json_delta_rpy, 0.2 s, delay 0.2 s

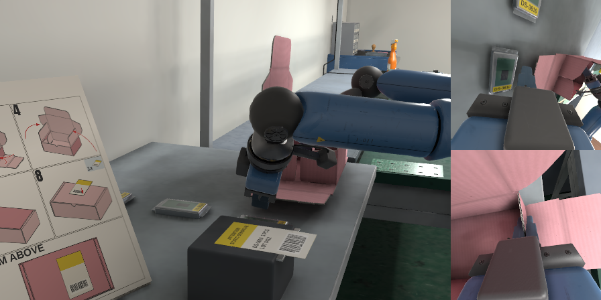R 542 -152 28, 62 17 -77, 16 -98 -9, 7. L 480 262 43, 30 -54 -78, 12 -79 60, 0. Base. Camera 158 1086 358, 41 -87 -25, -90 -43 2

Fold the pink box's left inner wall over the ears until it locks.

{"right": {"position": {"x": 0.0, "y": -0.2, "z": 0.0}, "rotation": {"roll": 1.3, "pitch": 0.2, "yaw": 0.3}, "grip": 0.05}, "left": {"position": {"x": 3.7, "y": -23.8, "z": -4.5}, "rotation": {"roll": -5.0, "pitch": -1.0, "yaw": 0.0}, "grip": 0.02}}
